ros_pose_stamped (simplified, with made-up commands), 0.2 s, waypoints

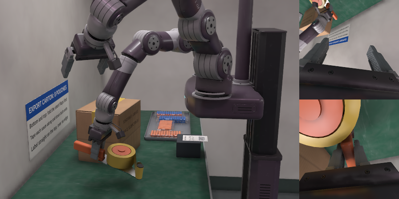R 487 96 116, 24 -17 -96, 27 96 -10, 26. L 422 448 500, 44 -55 -71, 78 63 0, 94. Base. Camera 133 1434 658, 11 -97 -23, -99 -11 0
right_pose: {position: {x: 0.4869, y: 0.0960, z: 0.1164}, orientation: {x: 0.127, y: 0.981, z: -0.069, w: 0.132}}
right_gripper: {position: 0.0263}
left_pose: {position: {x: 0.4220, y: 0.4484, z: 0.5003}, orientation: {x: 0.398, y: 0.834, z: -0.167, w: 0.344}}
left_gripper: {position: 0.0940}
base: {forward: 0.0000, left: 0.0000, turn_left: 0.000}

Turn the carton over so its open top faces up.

right_pose: {position: {x: 0.4826, y: 0.0897, z: 0.0995}, orientation: {x: 0.144, y: 0.984, z: -0.065, w: 0.085}}
right_gripper: {position: 0.0003}
left_pose: {position: {x: 0.4217, y: 0.4481, z: 0.5005}, orientation: {x: 0.398, y: 0.834, z: -0.167, w: 0.344}}
base: {forward: 0.0000, left: -0.0002, turn_left: 0.000}
